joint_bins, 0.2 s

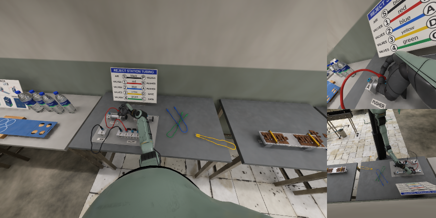R joints -1 26 68 55 -46 17, 794 199 87, 16 90 -40, 98 -20 -7, 0, tips 23 43 128, 27 67 130, 8 54 74, -14 52 66. Torso joints 670. Base. Head -15 48. Camera 106 -20 799, 65 -17 -74, -26 -97 0

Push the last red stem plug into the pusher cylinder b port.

128 128 129 128 128 128 1 127 125 130 127 130 130 128 127 130 128 128 128 128 128 128 128 128 128
